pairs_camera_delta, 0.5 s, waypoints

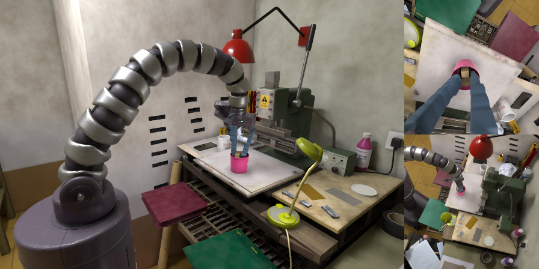R 147 77 1020, 1 90 44, -92 -17 36, 28. Camera 594, -1 -95 -30

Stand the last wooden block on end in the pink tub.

position x=+1 y=+4 z=+1 rotation rx=+0.0 ry=+0.1 rz=-0.2 grip=-6
